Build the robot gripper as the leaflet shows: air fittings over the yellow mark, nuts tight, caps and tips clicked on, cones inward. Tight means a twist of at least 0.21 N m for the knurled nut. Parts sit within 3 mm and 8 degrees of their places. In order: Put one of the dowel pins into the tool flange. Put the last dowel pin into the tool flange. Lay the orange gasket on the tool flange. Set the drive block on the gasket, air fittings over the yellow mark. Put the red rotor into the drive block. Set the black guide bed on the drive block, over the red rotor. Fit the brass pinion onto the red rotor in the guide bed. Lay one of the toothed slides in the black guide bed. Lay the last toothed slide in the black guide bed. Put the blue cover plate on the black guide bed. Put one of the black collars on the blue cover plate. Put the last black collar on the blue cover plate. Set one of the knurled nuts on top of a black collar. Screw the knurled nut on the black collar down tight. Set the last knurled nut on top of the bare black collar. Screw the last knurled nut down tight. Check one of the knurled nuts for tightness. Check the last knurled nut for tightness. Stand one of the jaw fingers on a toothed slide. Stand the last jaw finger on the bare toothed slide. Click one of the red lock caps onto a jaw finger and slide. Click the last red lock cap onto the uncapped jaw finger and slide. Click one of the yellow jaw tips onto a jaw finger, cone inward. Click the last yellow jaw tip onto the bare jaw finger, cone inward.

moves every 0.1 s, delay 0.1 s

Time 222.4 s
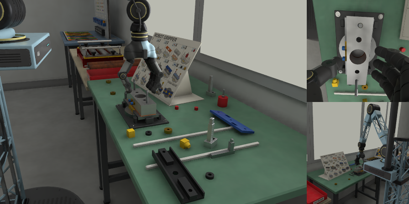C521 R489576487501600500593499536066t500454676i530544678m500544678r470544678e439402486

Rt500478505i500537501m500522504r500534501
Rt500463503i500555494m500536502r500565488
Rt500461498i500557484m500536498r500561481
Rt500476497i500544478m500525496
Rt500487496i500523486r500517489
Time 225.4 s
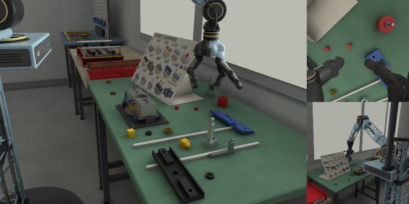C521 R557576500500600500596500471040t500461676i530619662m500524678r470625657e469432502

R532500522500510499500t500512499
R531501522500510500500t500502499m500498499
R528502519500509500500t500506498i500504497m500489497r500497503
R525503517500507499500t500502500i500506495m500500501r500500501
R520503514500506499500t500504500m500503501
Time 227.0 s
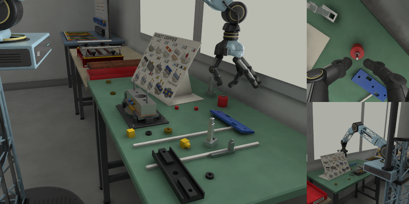C521 R577578513500600500588500452023t500475676i530625657m500522678r470624657e478450511

R498517499e504509504
R499518499
R500515500
R500510500
R499505500
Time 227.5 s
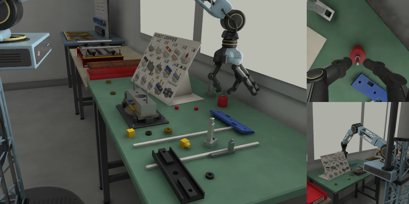C521 R577587513500600500588500452023t500475676i530625657m500522678r470624657e480454512

hold
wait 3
R500500500t500503500m500497500
Rt500504500m500496500
Rt500504500m500496500
Rt500504500m500496500
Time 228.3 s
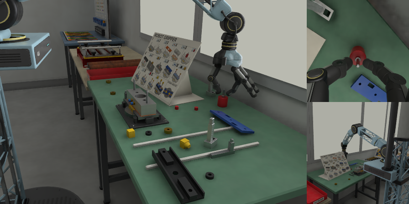C521 R577588513500600500588500452018t500478676i530625657m500519678r470624657e480454512

Rt500504500m500496500
Rt500504500m500496500
Rt500504500m500496500
Rt500504500m500496500
Rt500504500m500496500
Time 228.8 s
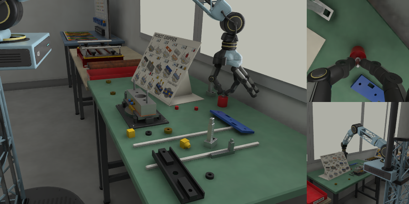C521 R577588513500600500588500452007t500484676i530625657m500514678r470624657e480454512

Rt500499500m500499500
Rt500503498i500498502m500494497r500498502
Rt500508496i500494505m500487494r500493506
Rt500511495i500493506m500483492
Ri500492506r500492506
R500498500t500510496i500492506m500485493r500492506
R500497500i500492506r500492506
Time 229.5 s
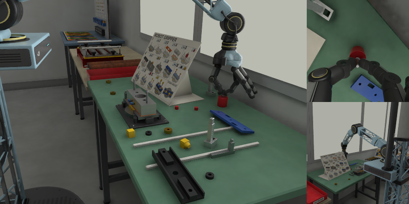C521 R577588513500600500588500452003t500485675i530616664m500511677r470616664e480454512

R500490500i500492505r500492505
R500480500i500492505r500492505
R500467500i500492505r500492505
R500455500i500492505r500492505
R496451499r500493504
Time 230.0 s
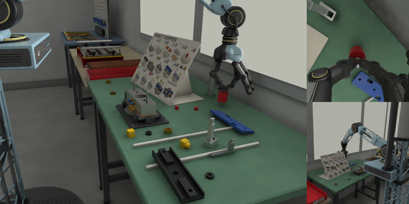C521 R577578513500600500588500452003t500485675i530604672m500511677r470604672e476447511

R490454497
R479466493
R466479489
R454491486500501501500
R449496485
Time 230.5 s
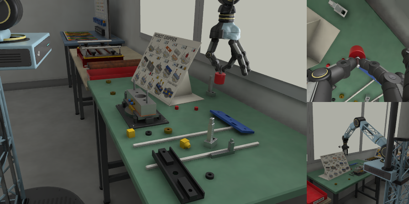C521 R566560510501600500588499452003t500485675i530600675m500511677r470598675e464429509

R447499484
R446500484
R446499484
R447499484
R447499484
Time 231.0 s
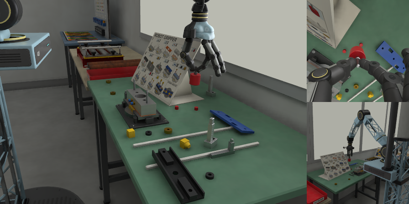C521 R538560502501600500587499451003t500486675i530600675m500511677r470598675e449413505

R447500484
R447501484
R447503484
R447504484
R447505484
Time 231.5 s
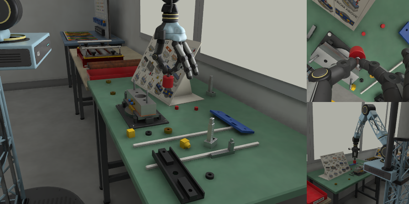C521 R513561494501600500587500451003t500486675i530600675m500511677r470598675e438403501

R451506486
R459508488
R471507491
R484505495
R494502498
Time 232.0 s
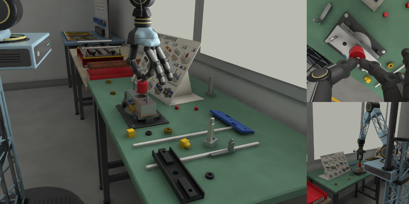C521 R490565488501600500587500451003t500486675i530600675m500511677r470598675e429397496

R499501500
hold
hold
hold
R500500500
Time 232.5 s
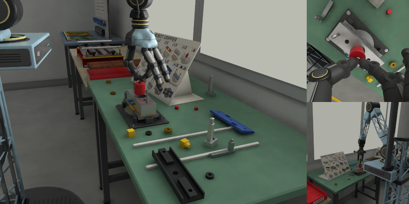C521 R489565487500600500587500451003t500486675i530600675m500511677r470598675e429397496

R500501499500500498500
R500502499499500497500
R499502499499500497500
R499503500499500498500
R500503500
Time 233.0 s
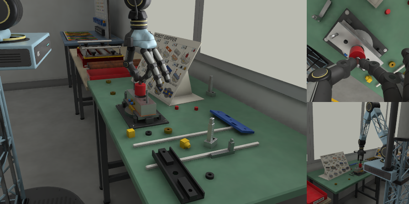C521 R488567487503600499587497451003t500486675i530600675m500511677r470598675e429397496

R500504500
R500504500
R500504500
R500503500
R500502500
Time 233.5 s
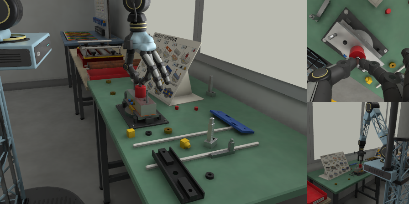C521 R489569487504600498587496451003t500486675i530600675m500511677r470598675e431398497

hold
hold
hold
R500502500
R500505500
R500512500
